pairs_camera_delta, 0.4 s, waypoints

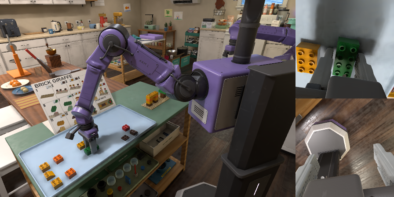R 506 -201 1077, 2 89 46, 94 -17 29, 94. L -271 235 845, 1 89 46, 75 30 -60, 39. Base. Camera 618, -2 -89 -46

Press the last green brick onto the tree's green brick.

R: position x=+0 y=+0 z=+0 | L: position x=+0 y=+0 z=+0 rotation rx=+0.0 ry=+0.0 rz=+0.0 grip=-5 | base forward=+0 left=+0 turn_left=+0.0
